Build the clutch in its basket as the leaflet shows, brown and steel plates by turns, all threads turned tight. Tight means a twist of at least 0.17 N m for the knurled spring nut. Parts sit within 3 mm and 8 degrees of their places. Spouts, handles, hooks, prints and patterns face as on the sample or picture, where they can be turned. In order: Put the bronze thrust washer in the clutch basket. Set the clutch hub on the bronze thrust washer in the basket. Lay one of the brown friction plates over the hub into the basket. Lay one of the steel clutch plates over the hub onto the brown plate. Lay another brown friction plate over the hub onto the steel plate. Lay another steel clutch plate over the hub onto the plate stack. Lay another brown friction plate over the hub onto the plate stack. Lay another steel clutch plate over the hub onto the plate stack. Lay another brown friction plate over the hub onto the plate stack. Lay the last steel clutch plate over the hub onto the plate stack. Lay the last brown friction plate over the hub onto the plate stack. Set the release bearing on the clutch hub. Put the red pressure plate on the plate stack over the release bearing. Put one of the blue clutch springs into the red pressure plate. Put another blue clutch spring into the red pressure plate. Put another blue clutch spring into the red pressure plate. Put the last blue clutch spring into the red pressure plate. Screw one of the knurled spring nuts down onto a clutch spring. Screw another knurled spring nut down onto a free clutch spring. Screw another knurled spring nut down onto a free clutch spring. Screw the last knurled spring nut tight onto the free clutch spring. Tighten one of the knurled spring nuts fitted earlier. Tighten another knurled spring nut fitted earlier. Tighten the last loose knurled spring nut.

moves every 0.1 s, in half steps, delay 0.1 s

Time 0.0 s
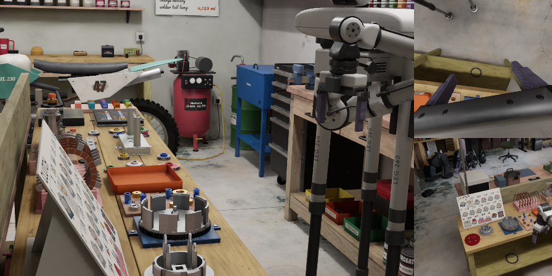C513 R584569602500600500559500419110e666537628

hold
R500494500
R500482500e500482500
R500464500e500464500
R500450500e500452500
R500446500e498452500
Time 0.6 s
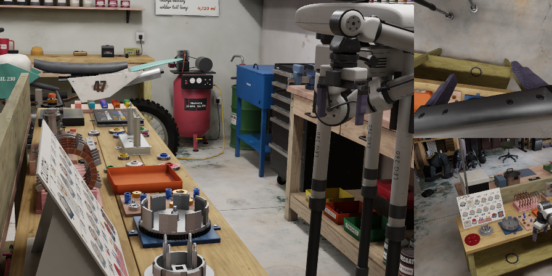C513 R584564602500600500559500419110e666533628

R500452500e498456500
R500460500e500460500
R500466500e502462500
R500474500e504466499
hold
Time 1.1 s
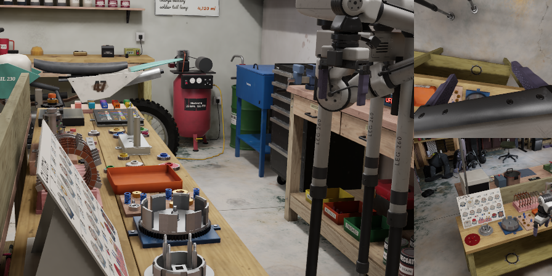C513 R584553602500600500559500419110e665522628

hold
hold
hold
hold
hold
Re497518484
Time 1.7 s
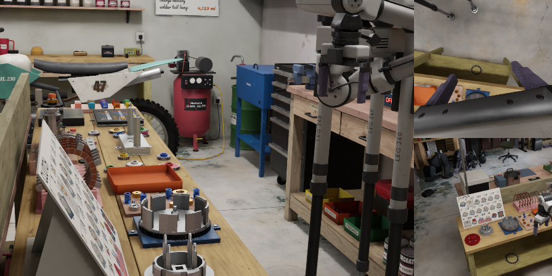C513 R584552602500600500559500419110e666520628

Re497530476
hold
hold
hold
B501501499
B505505495
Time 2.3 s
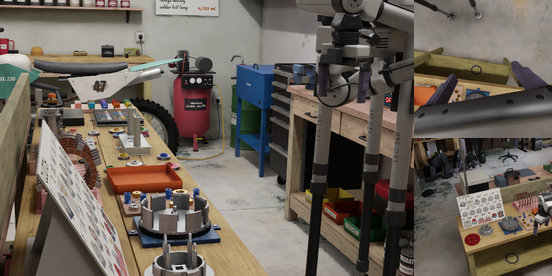C513 R584552602500600500559500419110e665524625

B514513486
B525522475
B535530467
B540535462
B542536460
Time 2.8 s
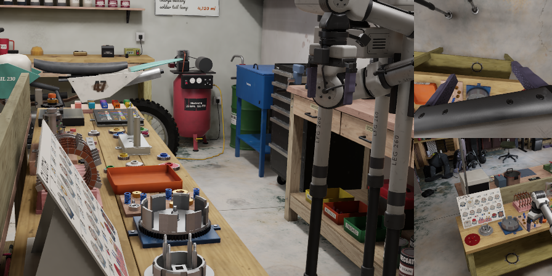C513 R572552593500600500553500415110e657524613

B539534462
B533529468
B524522476
B514512486
hold
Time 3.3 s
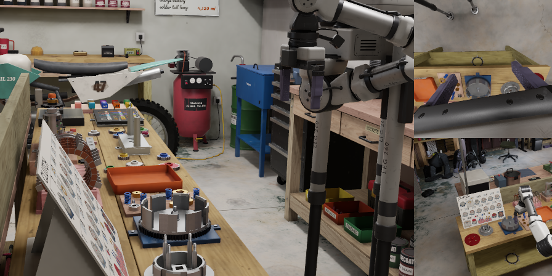C513 R554552580500600501543501410110e639524588

hold
hold
hold
hold
hold
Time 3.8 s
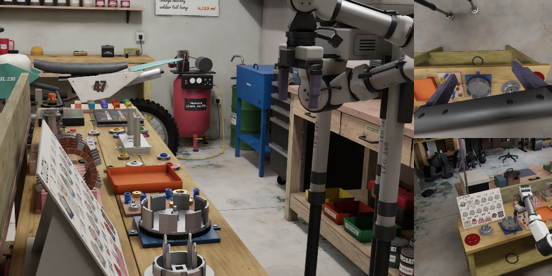C513 R554552580500600500543500410110e638524587

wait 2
R489508508
R477520519500502500460
R456538535500504500460
R438552547500504500460e457490470
R426562558500504500460e442482465
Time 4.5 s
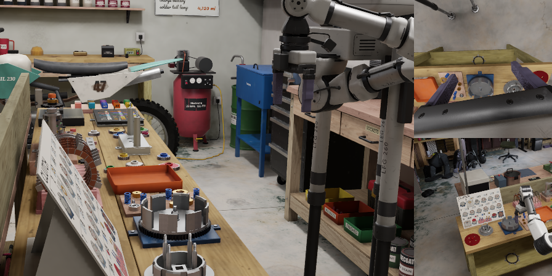C513 R549556584500600500542500409101e635524585

R423564563500504500467e429482461
R423566563500506500500e417490456
R423566561500506500500e402518442
R421566561500506502500e393524444
R419566564e387512458
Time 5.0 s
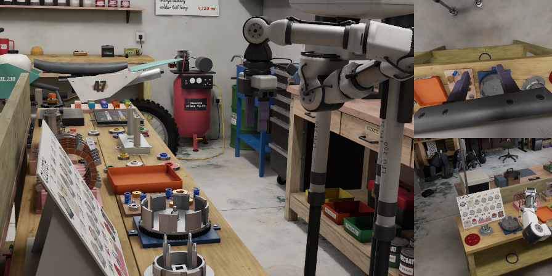C513 R530572599501600500538500407054e616521574

R421564563500504502500e383504469
R423564563500506500500e375532466
R421566561500506500500e370542472
R421566561500504502500e373534487
R421564561500504502500e378520501
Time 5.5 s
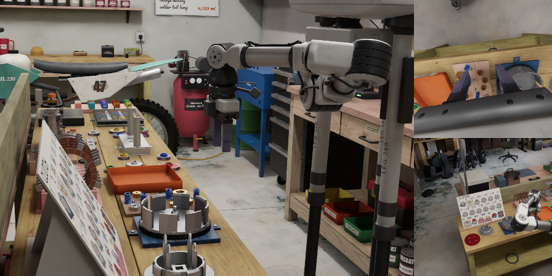C513 R510589614501600500534500406054e584528565

R423564563500506502500e379522508
R423566561500506502500e383526516
R426564556500506502500e392530522
R441562543500508500500e416532519
R461554528500508500500e440530516
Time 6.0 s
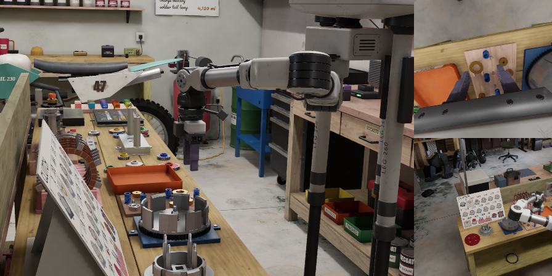C513 R491606630501600500529500404054e554534567

R480540514500508502500e473524506
R493526506500506502500e488516502
R500512500e498506500
hold
hold
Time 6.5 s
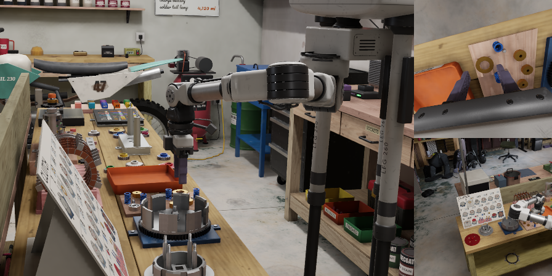C513 R485615634501600500524500403054e545539569

hold
hold
R499508496
R501516496
R501526494
R501530496
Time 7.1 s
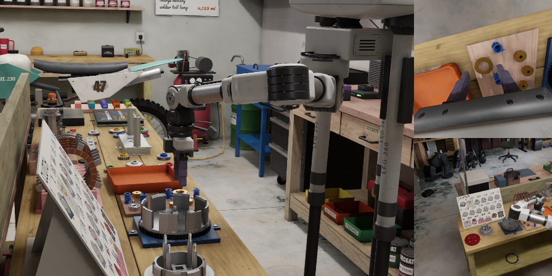C513 R485617634501600500524500403054e546540569

R499530496500500502500
R500524500
R500518500
R500512500
hold
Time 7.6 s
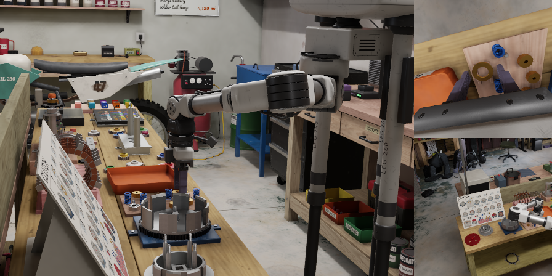C513 R485623633500600501524501403054e546544569

hold
hold
R500500500500500500460
R500500500500500500460
R500500500500500500460
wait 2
R500500500500500500460
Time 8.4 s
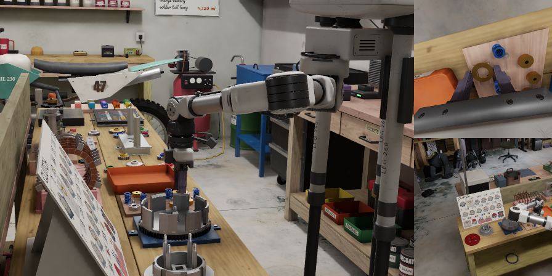C513 R485624633500600501524501403042e546544569

R500500500500500500490
R500500500500500500490
R500500500500500500490
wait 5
R500494500
R500482500
R500460500e506472501
R501440496e511462502
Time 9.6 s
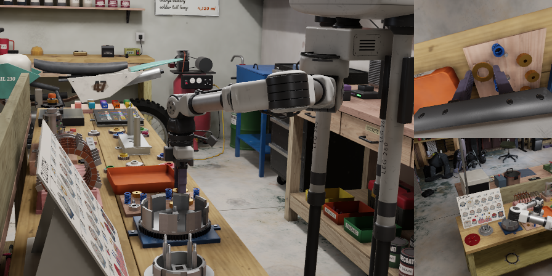C513 R485621633500600501524501403041e546543569

R500432480e524462497
R500438459
R498458431
R498478409
R499490394e562500483
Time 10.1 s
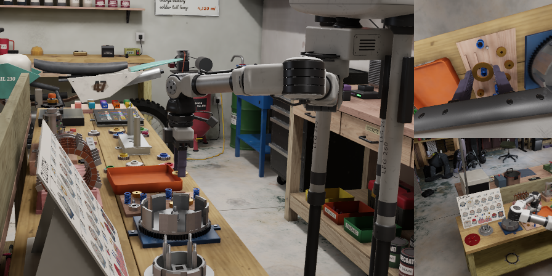C513 R485608623500600501524501403041e553536567

R500492392e560498486
R500494390e551500490
R498494392e545504491
R498494392e536504495
R498494392498500498500
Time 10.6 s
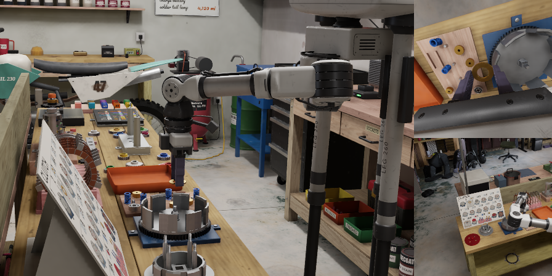C513 R485606595500600501524501403041e568537563

R500496398
R500500408
R499512435
R500524459e504512497
R499526484e500508498
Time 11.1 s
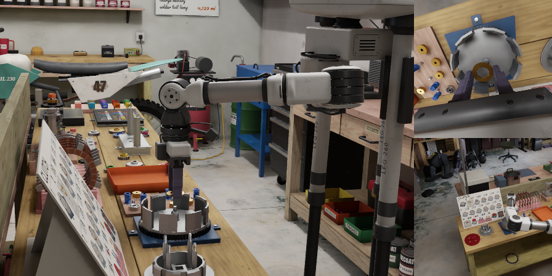C513 R485607574501600501524501403041e574540562

R501520494e502502500
Re500502500
hold
hold
hold
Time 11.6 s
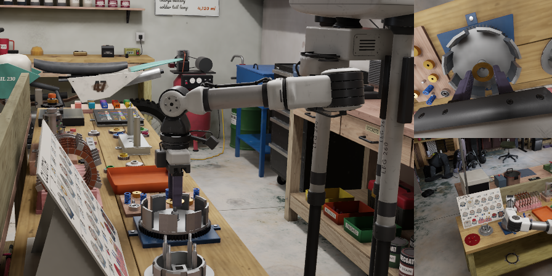C513 R485610572500600500524500403041e574541562

hold
R498504502
R499508504
R501514504
R500518502
R500522500
R500522500
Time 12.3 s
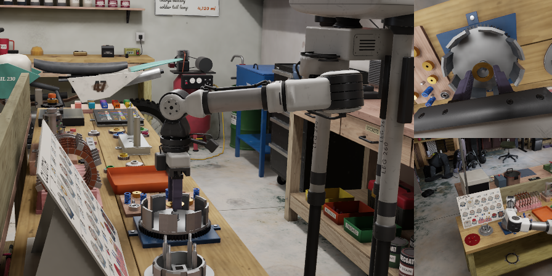C513 R485612573500600500524500403041e573542562

R500522500
R500522500
R500524500
R500522500
R500516500
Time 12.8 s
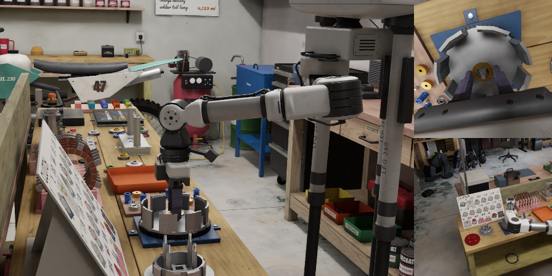C513 R485618573501600500524500403041e573546561

R500510500
hold
hold
R500502500502500500511
hold
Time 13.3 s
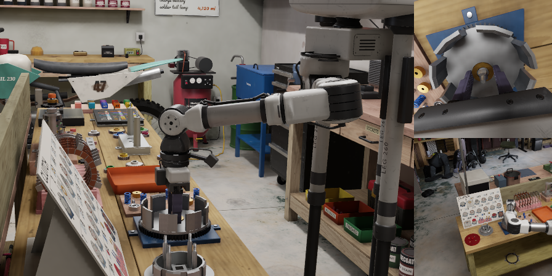C513 R485621573500600500524500403041e573547561

hold
hold
hold
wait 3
R500494500
R500480500e502482502
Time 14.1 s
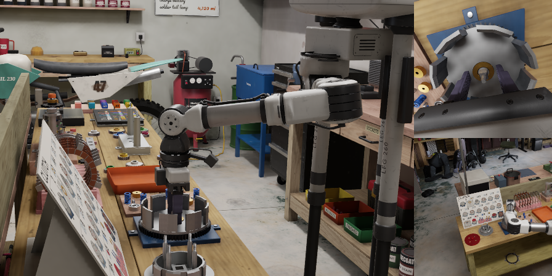C513 R485621573500600501524501403052e573547561

R500450498e505466503
R501426494500500500489
R503422473500502500500
R506436448
R508460419e515486501
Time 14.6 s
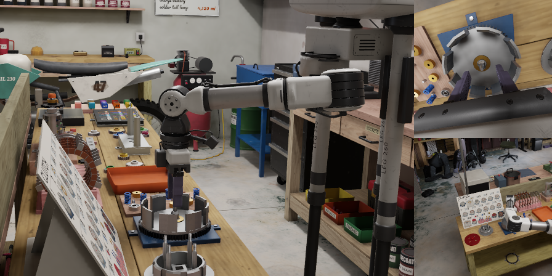C513 R485608571500600501523501403045e574540562

R510480398e510496500
R511490385e504504499
R510494381500502500500e496508499
R510494381498502500500e490506500
R510494381e480508500
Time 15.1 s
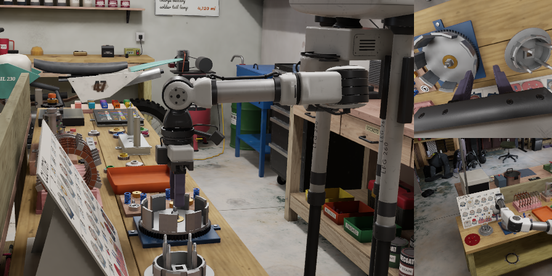C513 R487602546500600502522502403041e576540562

R509494386e472510502
R509498392498502500500e464512501
R507510415
R505522444
R503526473498502498500
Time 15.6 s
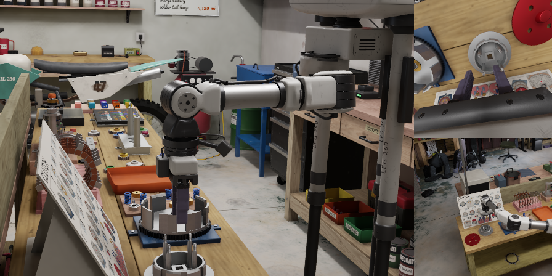C513 R490601519500600502521502402041e569543562

R500522490
hold
R498504500
hold
R500500500
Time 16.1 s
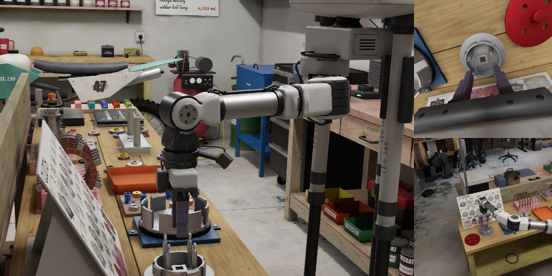C513 R490606515501600501520500402041e567545562

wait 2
R500510500
R500526500
R500550500502500502500
R500566500e500530498
R502572500
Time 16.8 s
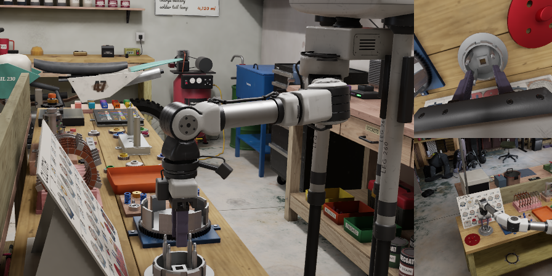C513 R490612515500600501520501402041e567548562

R500564500
R500550500
R500536500
R500522500
R500514500
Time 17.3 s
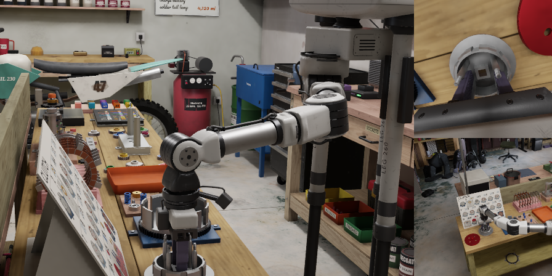C513 R490626515500600502521502402041e566555562

hold
hold
hold
R500500500500500500460
hold
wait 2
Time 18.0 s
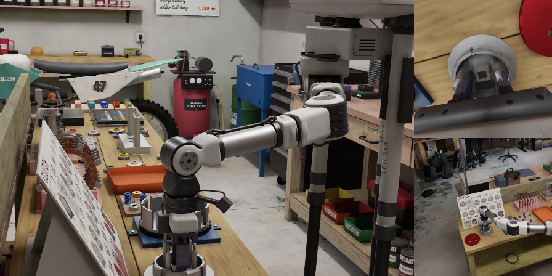C513 R490627515500600502521502402037e566556562

hold
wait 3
R500492500
R500482500
R498456500
R500432502e504462499
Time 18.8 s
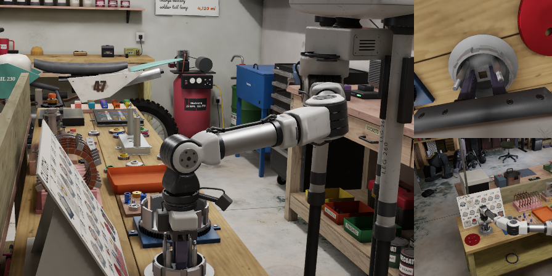C513 R490625515500600502521502402026e566556562

R501408504500498500500e504444501
R500400508
R498416529
R494442552
R494470579500498500500
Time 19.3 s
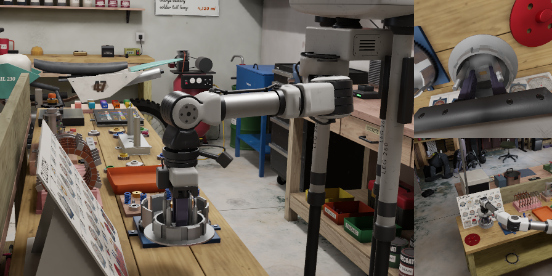C513 R490604519500600501521501402026e568545562

R491488598e535480499
R492500610e531482500
R490502612e518484500
R490502612e508490500
R490500610500498500500e504490501
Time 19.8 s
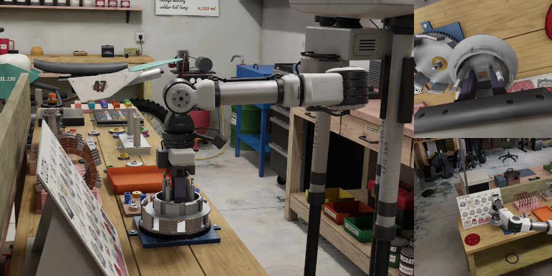C513 R488602544500600501522501403026e576540562

R490502610e498488502
R489502606
R491508588
R495514564502498500500
R497518535
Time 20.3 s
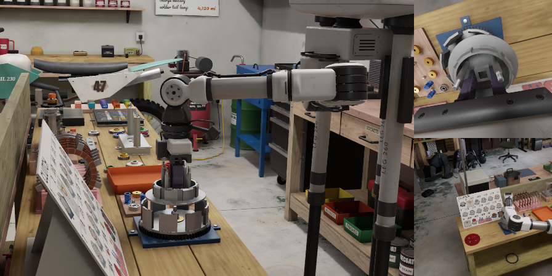C513 R485604569500600500523500403026e575538562

R499516515
hold
hold
R500498500
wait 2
R500500500
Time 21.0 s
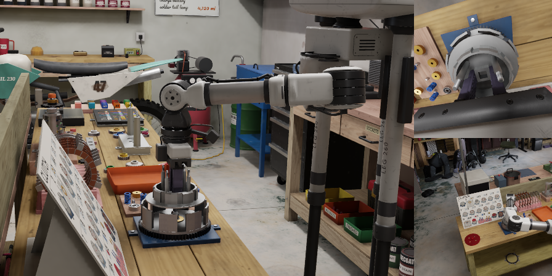C513 R485607572500600501524501403026e574540562

R498504502
R498512502
R498520502e494506499
R500524502e496508499
R500524500e496510499
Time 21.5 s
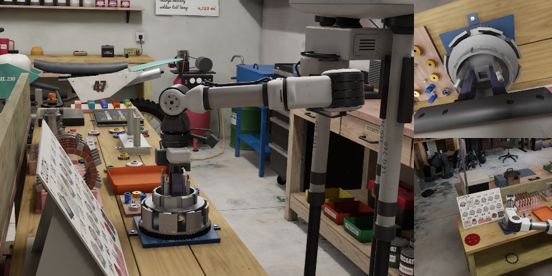C513 R485610573501600501524501403026e574541562

R500524500e498514498
R502524500e496512499
R502524500e502508500
R500522500
R500516500
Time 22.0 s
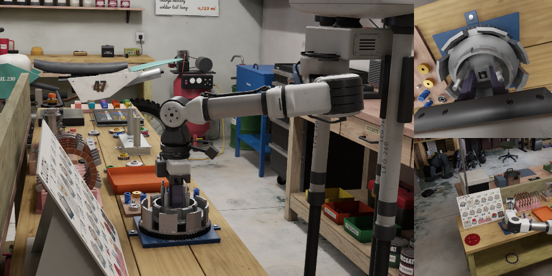C513 R485617573500600501524501403026e573544561

R500508500
R500504500
hold
hold
R500500500500500500510
hold
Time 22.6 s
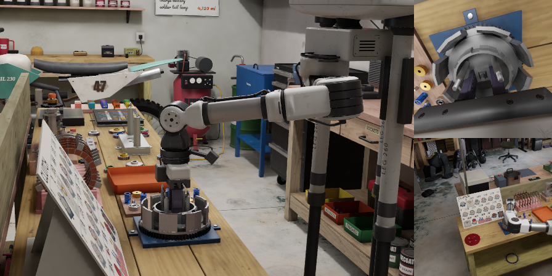C513 R485619573500600501524501403026e573545561

hold
hold
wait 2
R502492500
R500480500
R500454500
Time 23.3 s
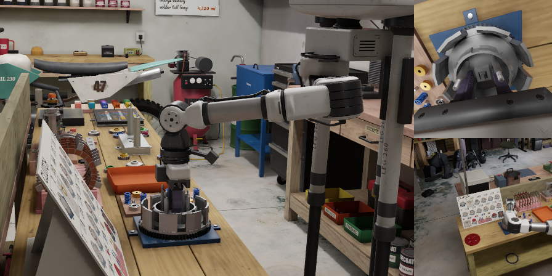C513 R485618573500600501524501403036e573545561

R500430500e501464504
R500410500e507450507
R500406500e504448509
R500426500
R498450500
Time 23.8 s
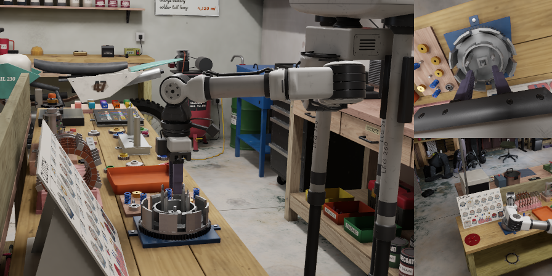C513 R485601573500600501524501403036e574536563

R500478500
R500492500
hold
hold
hold
B495500500
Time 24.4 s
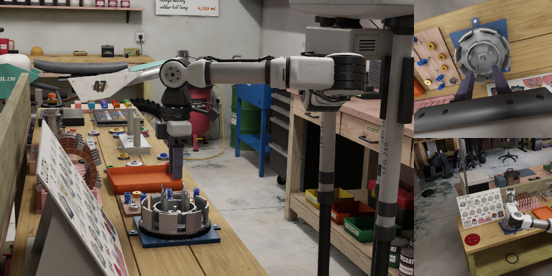C513 R485594573500600501524501403036e574533563

B483500500
B467501500
B454501500
B448501500
B452501500
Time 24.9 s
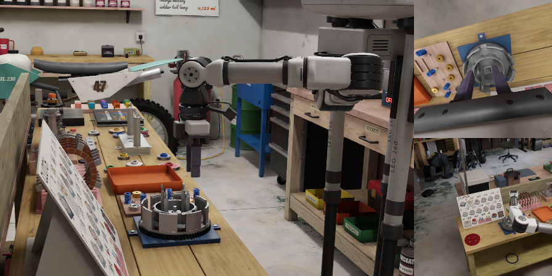C513 R498594578500600501524501403036e584533568

B465501500
B484501500
hold
hold
hold
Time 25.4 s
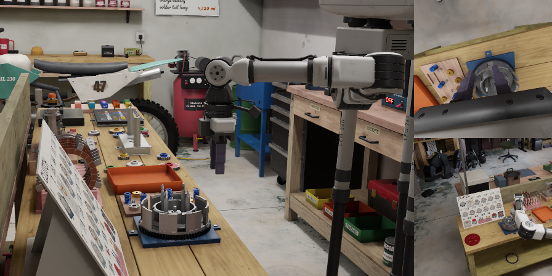C513 R509594583500600501524501403036e598533574

hold
hold
hold
R491500504499500504480
R482500510497500513500
